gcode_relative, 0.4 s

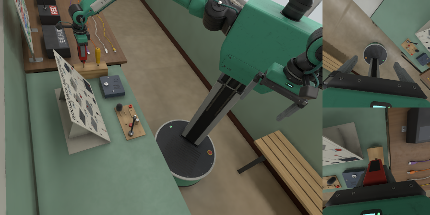R 319 -807 181, 0 1 -100, -51 -86 -1, 42. L 421 52 536, 0 0 -100, 0 -100 0, 110. Base. Camera 919 -108 866, -63 -16 -76, -51 83 25

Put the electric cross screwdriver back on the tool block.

T1 G91 G1 X0.1 Y0.3 Z-16.0 A0.0 B0.0 C0.2 S1.2
